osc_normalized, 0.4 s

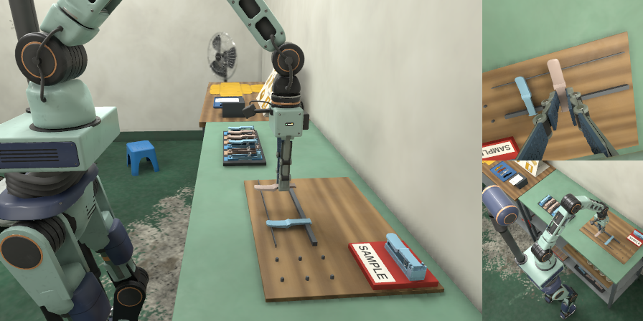R 533 -56 83, 1 -1 -100, -1 100 -1, 17. Base. Camera 394 -793 435, 5 93 -38, 100 -5 0

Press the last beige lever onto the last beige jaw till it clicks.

[-0.090, 0.607, 0.002, 0.004, -0.001, -0.007, 1.00, 0.000, 0.000, 0.000]
